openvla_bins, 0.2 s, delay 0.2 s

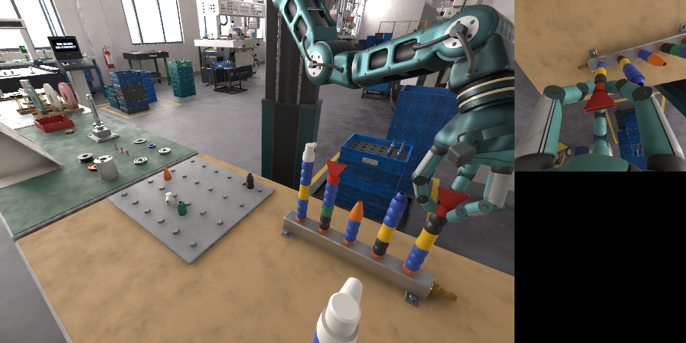R 301 56 368, 0 86 51, -14 -50 85, 18, tips 0 -18 151, 15 9 152, -15 8 151. Base. Camera 438, -1 -85 -52

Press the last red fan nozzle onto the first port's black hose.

128 128 128 128 128 128 5 128 128 128 128 128 128 128 128 128 128 128 128
